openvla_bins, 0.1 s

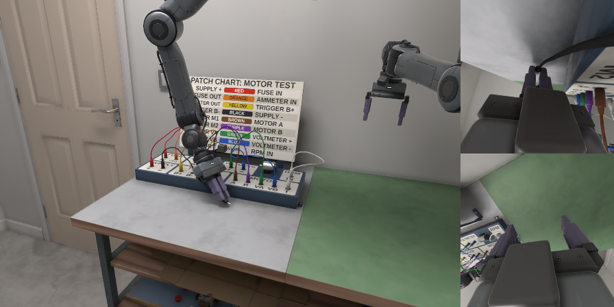R 509 -116 1000, -2 93 36, 86 20 -47, 94. L -24 137 963, 45 88 -15, 69 -24 68, 11. Base. Camera 1353, 1 -94 -34

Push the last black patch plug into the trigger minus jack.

128 128 128 128 128 128 255 125 116 125 137 133 140 0 128 128 128
